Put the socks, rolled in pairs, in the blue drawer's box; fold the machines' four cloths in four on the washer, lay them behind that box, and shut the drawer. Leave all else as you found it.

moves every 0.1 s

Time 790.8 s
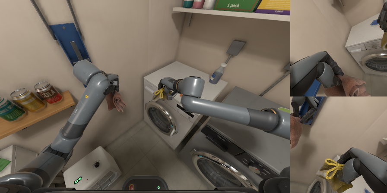C545 R526599354488596527463470588005t517540622i525560624m506561624r487555621e619563271 L458591352502599510486510402003t506470624i523455623m506446628r487450622e414608276 E500546

B469498532
L501501503 B479499520
R502501502 L502501503 B489499509
L503501503 B497499503
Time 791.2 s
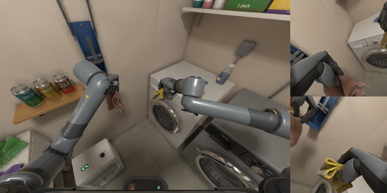C545 R526599354488596527463470588005t517540622i525560624m506561624r487555621e618563271 L458592352502599510486510402003t506470624i523455623m506446628r487450622e413608272 E500546

B501499506
B501499513
B500499522
L498499498500500500500 B500499527
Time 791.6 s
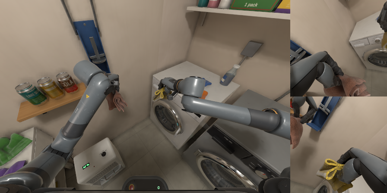C546 R526599354488596527463471588005t517540622i525560624m506561624r487555621e618563269 L458592351502600510486510401003t506470624i523455623m506446628r487450622e413608273 E500546

B500499531
L499500500 B500499535
B500499540
R499500500 B500499544
